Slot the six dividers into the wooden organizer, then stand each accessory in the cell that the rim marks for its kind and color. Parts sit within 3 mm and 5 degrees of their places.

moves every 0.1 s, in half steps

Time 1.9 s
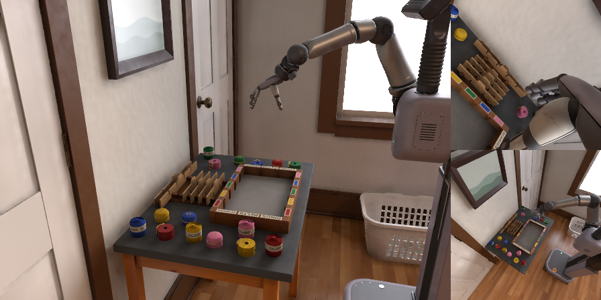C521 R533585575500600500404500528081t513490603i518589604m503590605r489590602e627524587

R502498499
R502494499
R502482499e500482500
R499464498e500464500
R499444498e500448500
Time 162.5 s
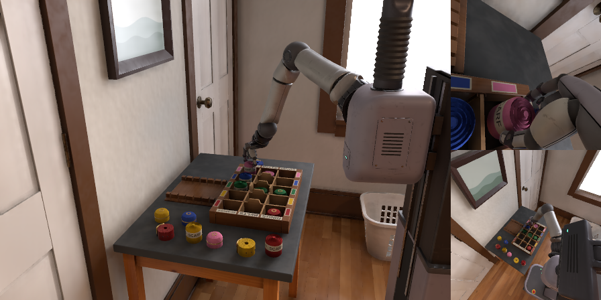C521 R520653604500600500452500588029t513510604i513566605m505538553r491536547e555541562

R501526497
Rt501511499i501490499
hold
hold
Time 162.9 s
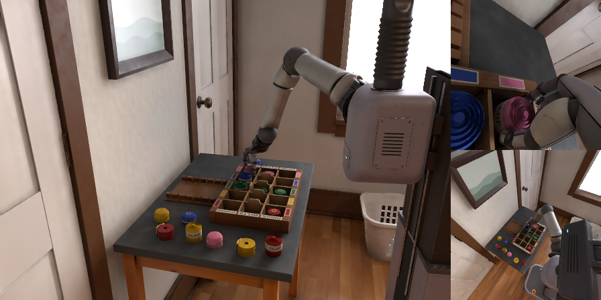C521 R520656604500600500452500588029t513510604i513566605m505538553r491536547e555544563

hold
R499498498t500506500i500495500
R499496498t499500500i500499500
R499494498t500498500i500501500
R500490500t500497500i500503500
R500480500t500496500i500504500
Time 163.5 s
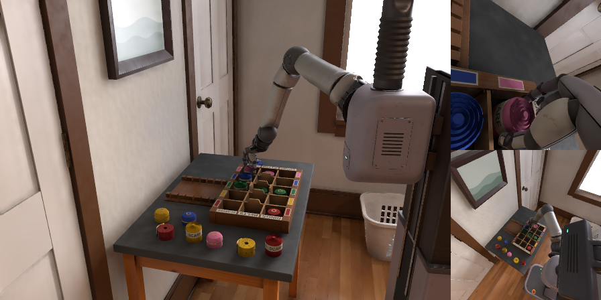C521 R520655604500600500452500588033t513508605i513568606m505538553r491536547e555544563

R501464497t500496500i500506500m500499502r500499502
R501442497t500498500m500499506r500499504
R504426505m500498506r500499504
R514436542m500499506r500499505
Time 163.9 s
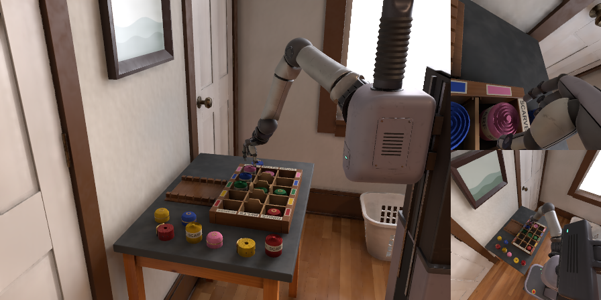C521 R520646605500600500452500588037t512505605i512573606m505536558r492535551e556537561

R530458581m500500504r500499504
R543490616m500501503r500499504
R547510630
R542518615
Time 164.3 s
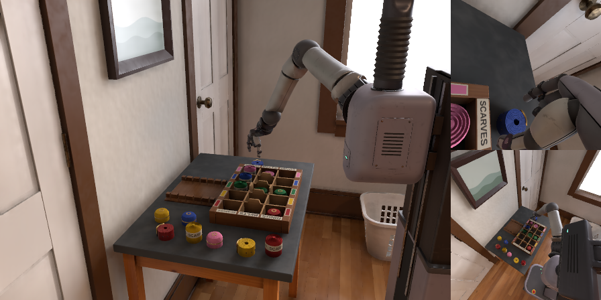C521 R527644623500600499452501588038t513505605i513573606m505537562r492534555e563539565

R535514587
R522508552
hold
hold
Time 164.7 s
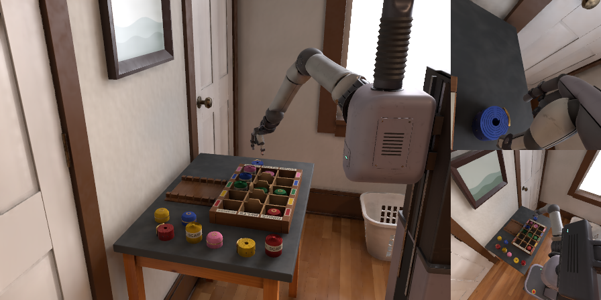C521 R530646632500600499452500588038t513505605i513573606m505537562r492534555e567546569

hold
hold
R500516500t500496500i500504500
R500536500
R500562500
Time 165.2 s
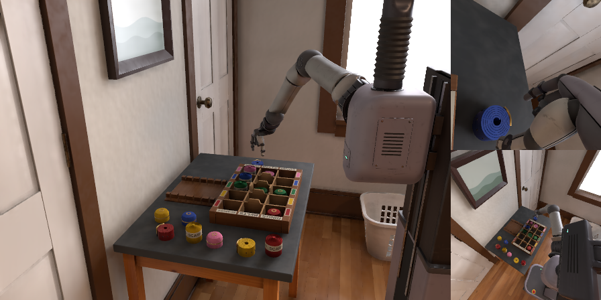C521 R530649632500600500452500588042t513502605i512576606m505537562r492534555e567548570

R500574500503500501500
R502570499
R502552499
R502530499
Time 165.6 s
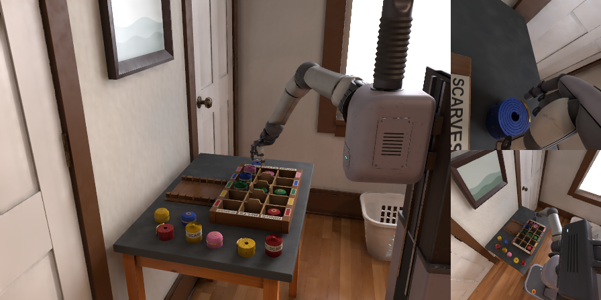C521 R530660632500600500452499588043t513501605i512577606m505537562r492534555e567558572

hold
hold
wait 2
Rt500504500i500497500
Rt500507500i500494500
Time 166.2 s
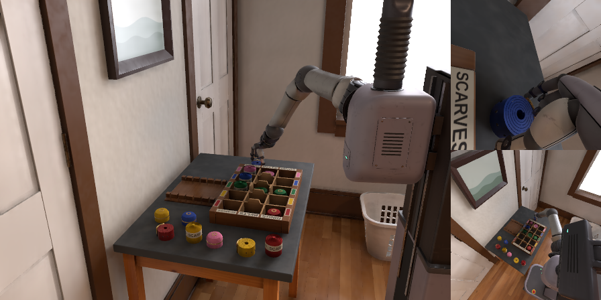C521 R530662632500600501452499588043t513502605i512577606m505537562r492534555e568560572

Rt500505500i500496500
Rt500502500i500499500
Rt500503500i500497500
hold
Rt500503500
Rt500503500i500497500
Rt501510500i501490500m500500498r500501498
Rt501517498i501483498m500500497r500500497
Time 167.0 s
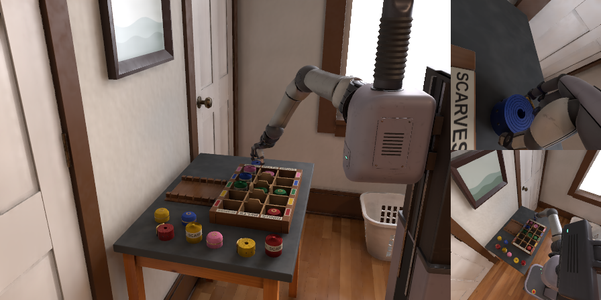C521 R530662632499600501452499588033t513508605i513571606m505537561r492534554e568560572

R499494496
R499476496t501518498i501483498m500500497r500500498
R499452496i502483498r500500498
R500420494m500500497r500500498
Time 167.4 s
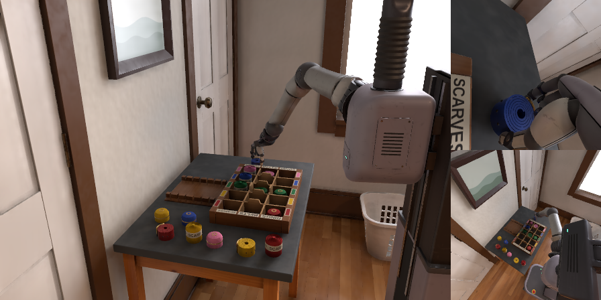C521 R530658632499600501452499588032t513509605i513570605m505537558r492534551e567558572

R501398485r500500498
R503404453
R507426417m500500498r500501498
R510456384499502498500
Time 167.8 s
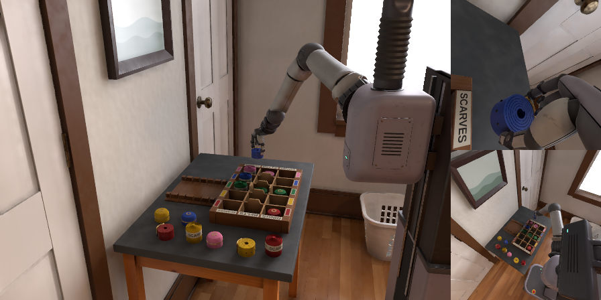C521 R530644624499600501452499588032t513509605i513570606m505537555r492534549e568542568

R512478364
R511490356m500501498r500501498
R511498354e493454473
R509504355
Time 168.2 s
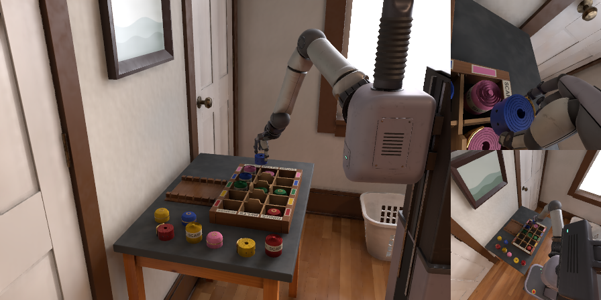C521 R532642601500600501453499588033t513509605i513570606m505538553r492536547e566531563

R509510361
R509516385
R506518413
R503514448
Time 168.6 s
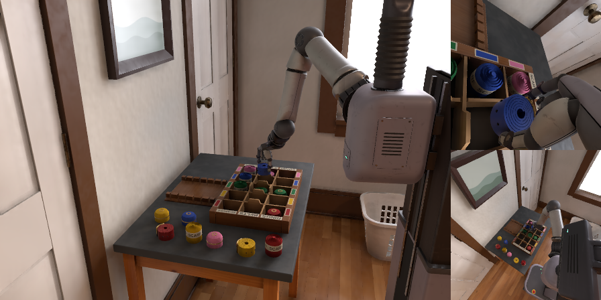C521 R533645583500600501452499588033t513509605i513570606m505538553r492536547e564529560

hold
hold
hold
hold
R501518497
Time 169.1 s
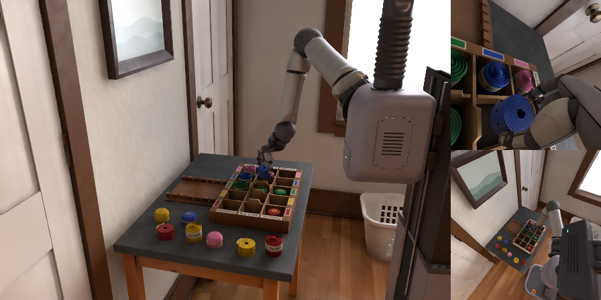C521 R533646581500600500452500588033t513509605i513570606m505538553r492536547e563530561

R502540495
R503560497
R501568497
R499560498
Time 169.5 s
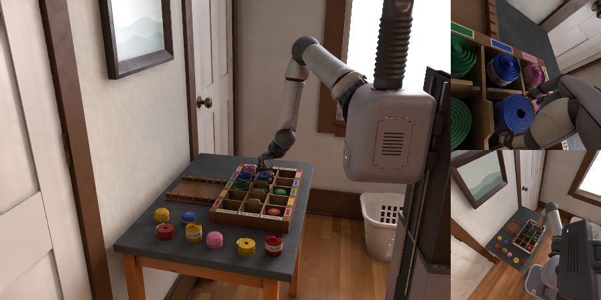C521 R533654581500600500452500588033t513509605i513570606m505538553r492536547e562538564

R501546497
R502526499e507532514
hold
hold
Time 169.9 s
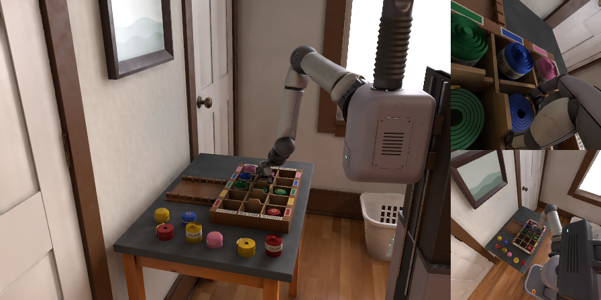C521 R533660581500600500452500588033t513509605i513570606m505538553r492536547e562544567

hold
hold
Rt501509499i500491499
R499498498t500501500i500500501
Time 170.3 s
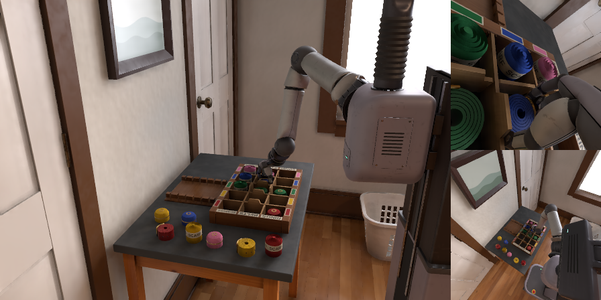C521 R533660581500600500452500588033t513508605i513570605m505538553r492536547e562544567

R499494498t500498500i500502500
R499490498t500497500i500503500
R499480498t500497500
R499466498
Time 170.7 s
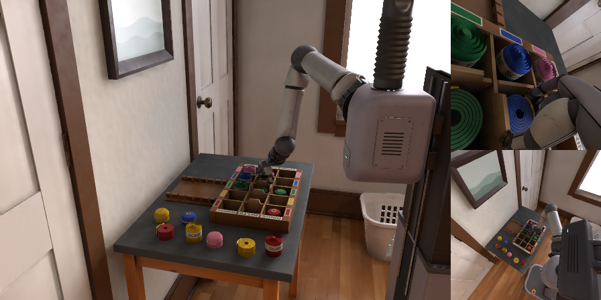C521 R533659581500600500452500588037t513506605i513573606m505538553r492536547e562543566

R499442498i500501500m500499503r500499503
R495426493t500499500m500499506r500498505
R469432471m500498506r500498505
R437450446m500500506r500499505
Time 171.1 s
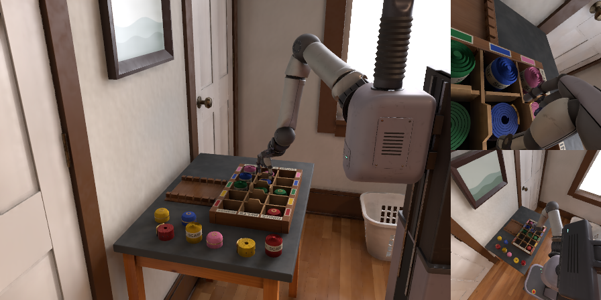C521 R532649580500600500452500588039t513504605i513574606m505536558r492534551e562533562

R410472423500496500500m500500504r500500504
R395488412500494500500
R389496405500492500500
R387500402m500500501e415508426
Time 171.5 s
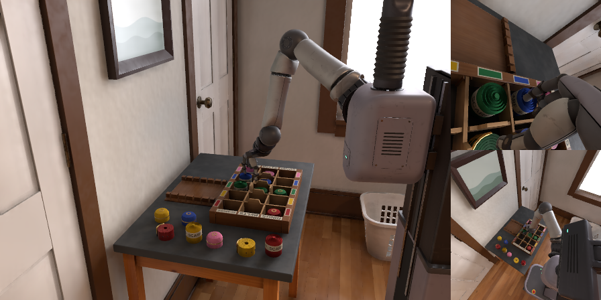C521 R516646567500600501450499587039t513504605i513574606m505536562r492534555e549530552

R387500400500494500500
R387500400500492500500
R387500402500492500500
R387500402498492501500
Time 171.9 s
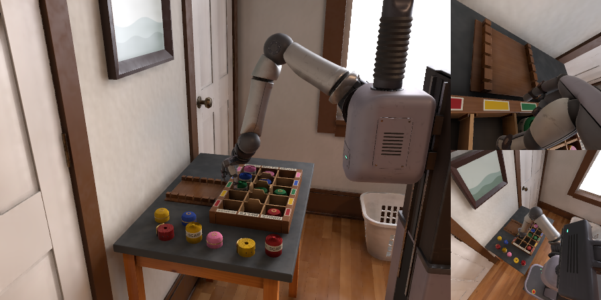C521 R498646552500600501447499585039t513504605i513574606m505536562r492534555e536532538

R387500402498492501500
R389500401498492501500
R390500403
R395500405498494501500
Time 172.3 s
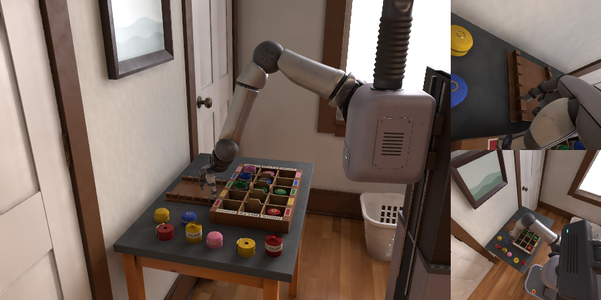C521 R479646536500600500444500583039t513504605i513574606m505536562r492534555e528536524

R411498421498494501500
R434498438
R462498463
hold
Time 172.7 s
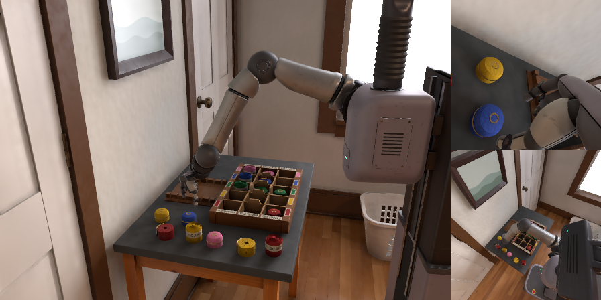C521 R467646525500600500442500581039t513504605i513574606m505536562r492534555e524542518

hold
R499498498
hold
hold
R503516501t500498500i500502500
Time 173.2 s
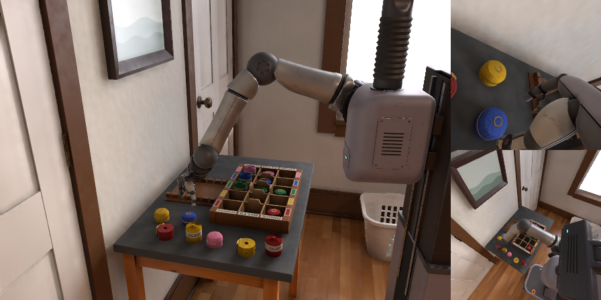C521 R466646525500600500441500581039t513504605i513574606m505536562r492534555e524542518

R501538502503500501500
R501562502i500502500
R500576500
R502570499
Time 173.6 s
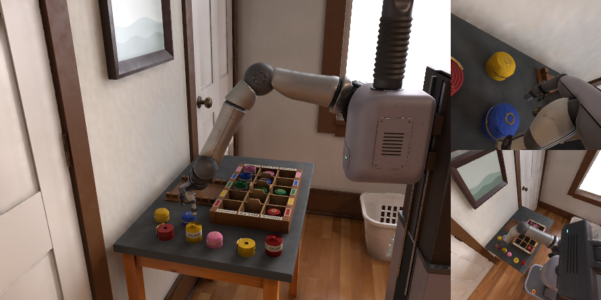C521 R466656525500600501442499581042t513502605i513576606m505536562r492534555e522549517

R502556499
R501532497
R501516497
hold
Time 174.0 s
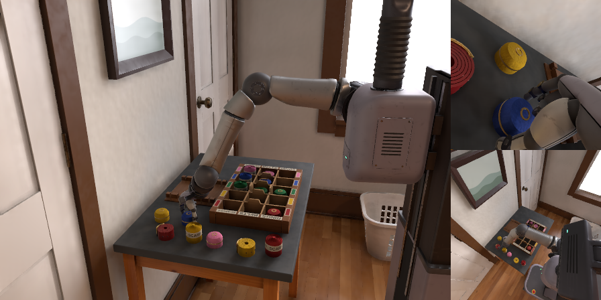C521 R466662525500600501442499581042t513502605i513576606m505536562r492534555e521556516

R502500499
hold
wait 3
R504496499
hold
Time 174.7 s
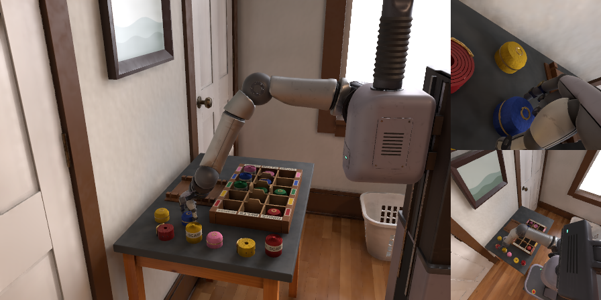C521 R466662525500600501442499581042t513502605i513576606m505536562r492534555e521556516

hold
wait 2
Rt500507500i500493500
Rt500501500i500499500
Rt500507500i500494500m500500499r500500499
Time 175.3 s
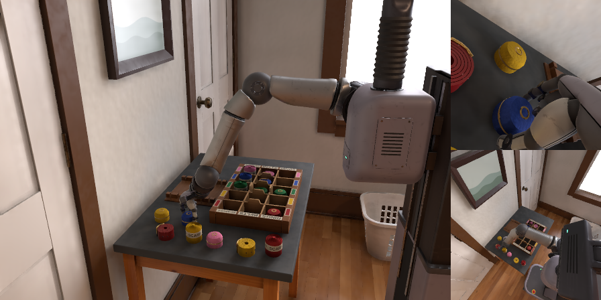C521 R466662525500600501442499581037t513505605i513573606m505536562r492534555e521556516

Rt500503500m499500500r500500501
Ri500497500m499500500
Rt500502500i500496500m500500501r500500501
Rt500503500i500496500
Rm501500500
Rt500499500i500500499
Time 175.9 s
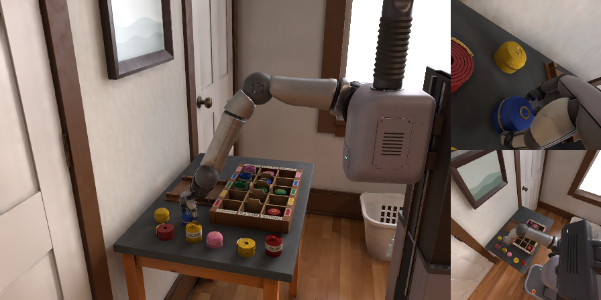C521 R466662525500600501442499581030t512509605i513568606m505536563r492534556e521556516

Rt500506499i500493499m500500499r500500499
Rt501513498i501487498m500500497r500500497
Rt501518497i501483497
R502486499m500500497
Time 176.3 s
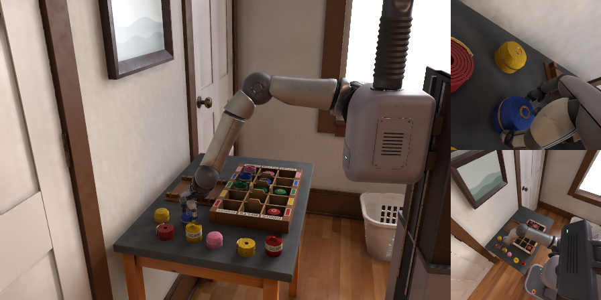C521 R466662525500600501441499581027t513511604i512566605m505537560r492534553e521556516

R502468499t501518497i502482497m500500497r500500498
R502438499t501517498r500500498
R503410501t500515498i502484498m500500497r500500498
R512400521t501514498i502486498r500500498
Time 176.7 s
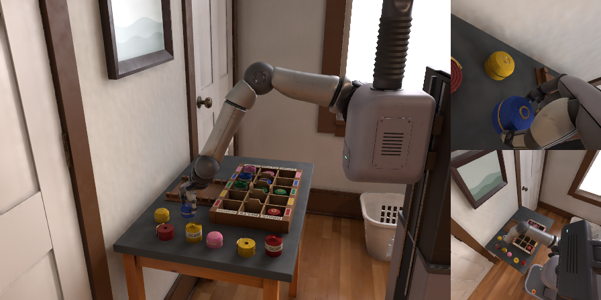C521 R466652525499600501441499581028t512511604i512566605m505537557r492534551e522549517

R527412552500502500500t500512499i501488499m500500497r500500498
R542440585500504500500t500510499i501490499r500500498
R555468608500506500500m500500498r500501498
R562486618499506498500t500509499i501491499m500501498
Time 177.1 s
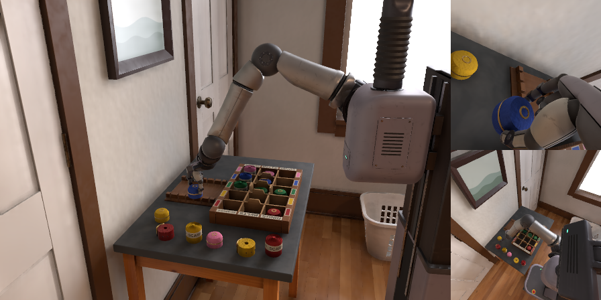C521 R473643539499600501443499582028t512511604i512566605m505537554r492534549e527537524

R571496619499506498500t500508499
R583498611500506500500r500501499
R598498599502508499500t501510499i501490499
R612498584t501512499i501489498r500501499
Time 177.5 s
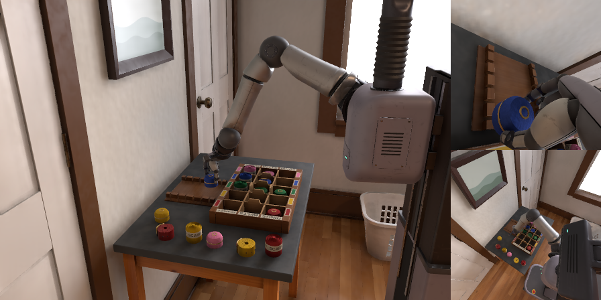C521 R486643557500600501446499584029t512510604i513566606m505538553r492535547e534533536

R623498567502506499500t501513499i501488498
R630498552500506500500t501512499e577480581
R635498540i501489499e585484580
R636500533500504500500t501511499e590488575
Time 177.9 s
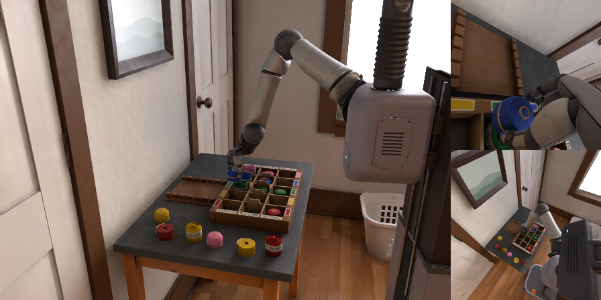C521 R507642567500600501449499586029t512511604i513566605m505538553r492536547e546530548

R637500528500504500500i501490499e593490565
R638500526500504500500t501510499e594492558
R638498526500504500500i501491499e596492549
R636502525499504498500t500509499e591494542
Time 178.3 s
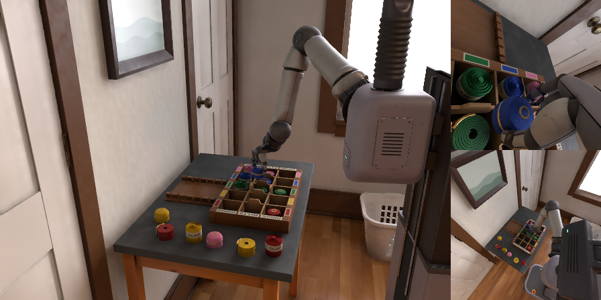C521 R530642572499600501450499587029t512511604i513566606m505538553r492536547e561528559

R634510525e585502536
R617516521
R593520516500502500500m500500501
R563516510
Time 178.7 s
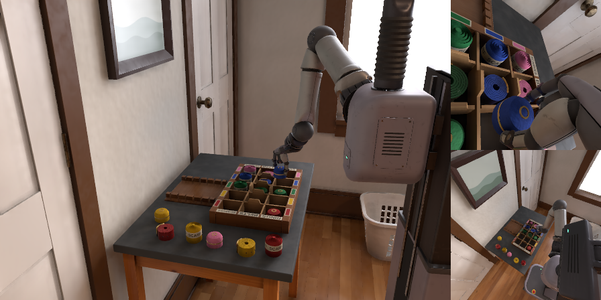C521 R548645576500600501452499588029t512511604i513566606m505538553r492536547e574529564

hold
hold
hold
R499500498
hold
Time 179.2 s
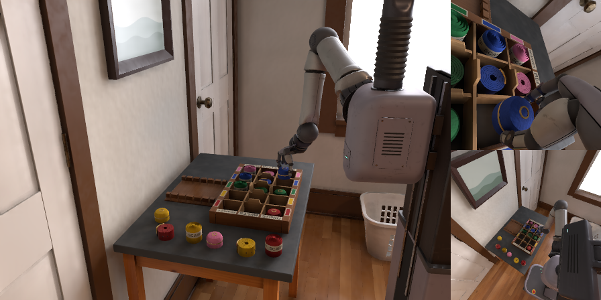C521 R551646576500600501452499588029t512511604i513566606m505538554r492536547e576530565

R499502498
R500518500
R500538500
R500560500
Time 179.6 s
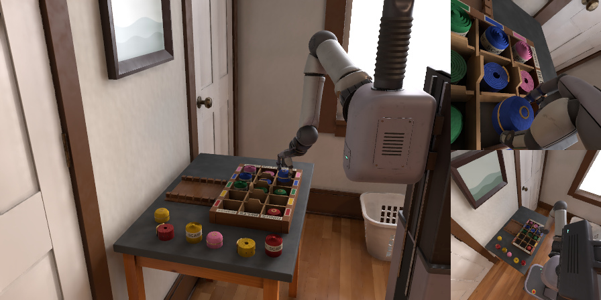C521 R551650576500600501452499588029t512511604i513566606m505538554r492536547e576533567

R500568500
R500562500
R499546498
R499526498
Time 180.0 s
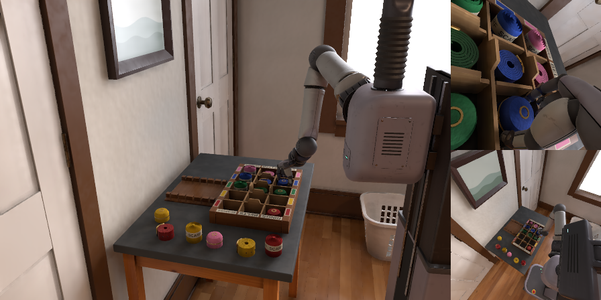C521 R551659576500600501452499588029t512511604i513566606m505538554r492536547e578544572

hold
hold
hold
Rt501507499i500493499m500500499
R500498500t500503500i500498500m500500499
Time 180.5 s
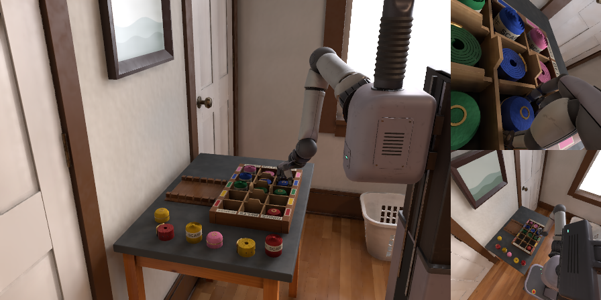C521 R551660576500600501452499588029t512510604i512566605m505538553r492536547e578546572

R499496498t500499500i500501500m500500501
R501490497t500498500i500502500m500500501
R501480497t500497500i500503500
R501464497t500495500i501504500
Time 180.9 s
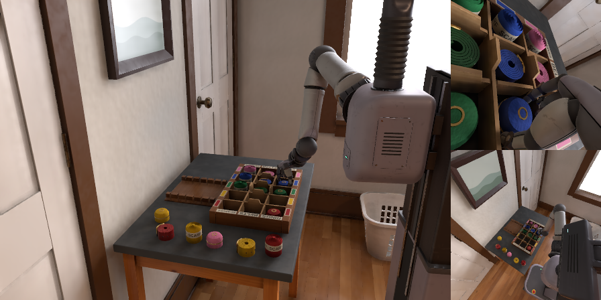C521 R551658576500600501452499588033t512508604i512569606m505538554r492536547e578545572

R499442498t500495500i500505500m500499504r500499504e490438476
R495426493t500498500m500500505
R482432466m500500505r500499504
R462450433500498500500m500500505r500499504
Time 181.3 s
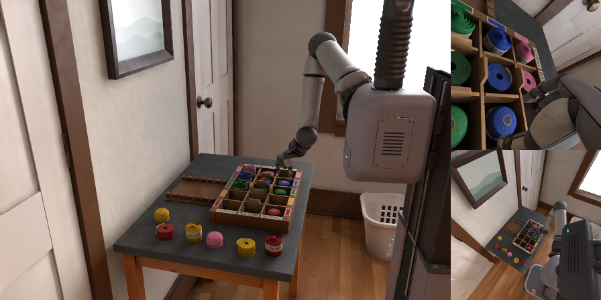C521 R549648574500600501452499588038t512505604i512573606m505537559r492535551e575534567

R434474413500496500500r500499504
R413488409500492500500
R399496410499492498500r500500502
R393498412499492498500
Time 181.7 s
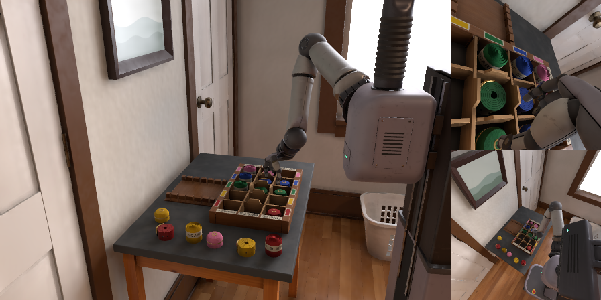C521 R535646560500600501449499586037t512505604i512573606m505537562r492534555e568534565

R391498411500492500500
R392498409498492501500
R397498400498490501500e412522454
R409500392498490501500
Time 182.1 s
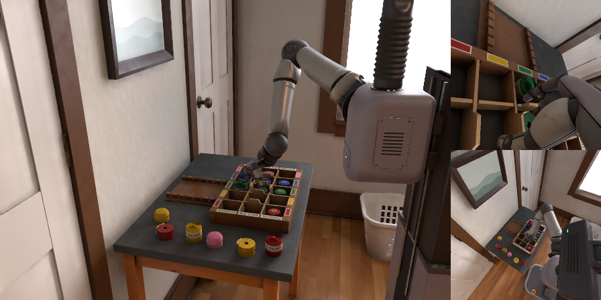C521 R518646545500600501445499583037t512505604i512573606m505537562r492534555e553538560

R426500380498488501500
R446500370498488501500
R474500365498488501500
R499500363498488501500
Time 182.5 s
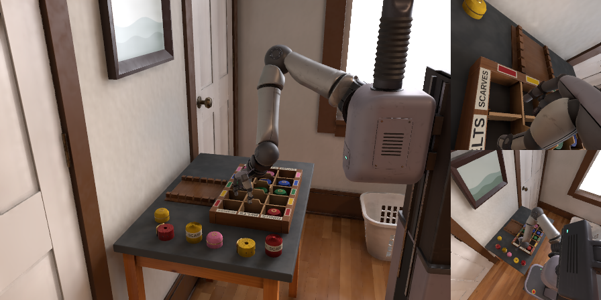C521 R510646525500600500440500580037t512505604i512573606m505537562r492534555e539541548

R525500364500490500500
R545498368500490500500e441530423
R560498373500490500500
R570498378498490501500
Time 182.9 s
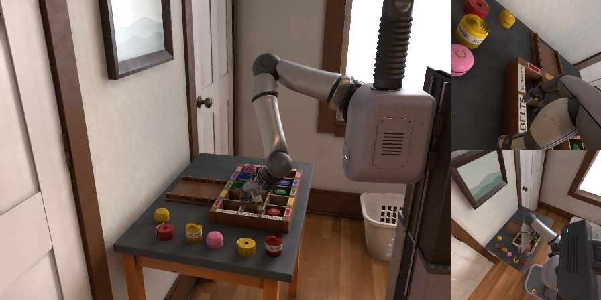C521 R517646503500600501435500576037t512505604i512573606m505537562r492534555e529545535

R574500383498490501500
R574500390500490500500
R561500409
R548500430500494500500
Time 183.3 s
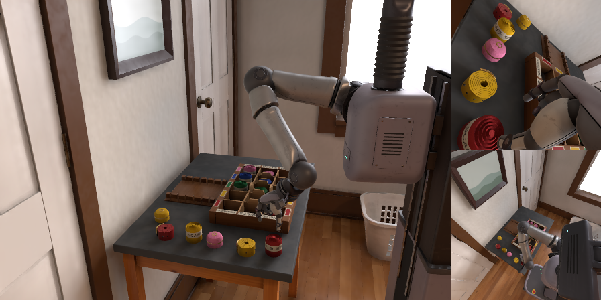C521 R528646486500600501432500573037t512505604i512573606m505537562r492534555e522552520

R528500459
R514500478
hold
hold
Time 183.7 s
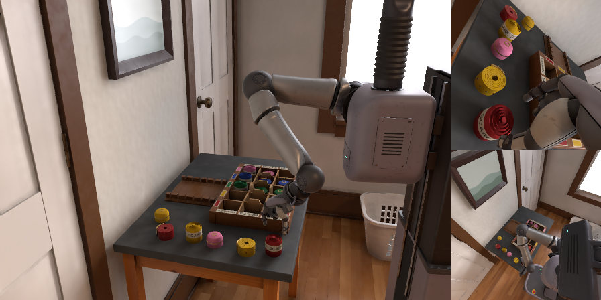C521 R530646483500600500431500572037t512505604i512573606m505537562r492534555e521554515

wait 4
R500500500
hold
hold
R500514500t500497500i500503500
R500528500
R503546501
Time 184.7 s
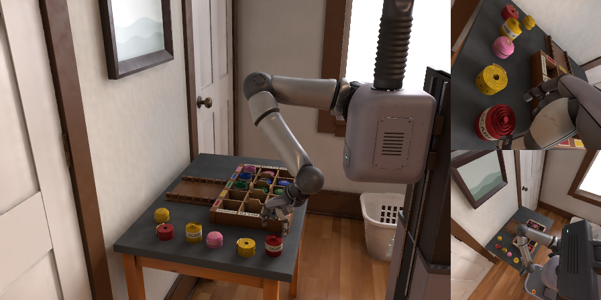C521 R530648483500600500431500572040t512503604i512575606m505537562r492534555e520556514

R503554501
R502550499
R500542500
R500526500
